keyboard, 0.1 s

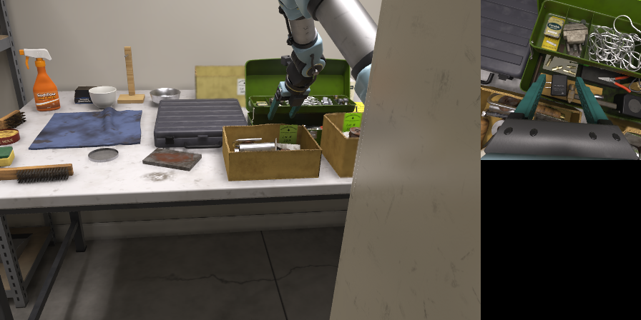R 134 390 1144, -17 80 57, 96 -1 29, 58. Camera 1288, 1 43 90, 100 -2 0

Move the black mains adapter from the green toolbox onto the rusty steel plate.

> f10
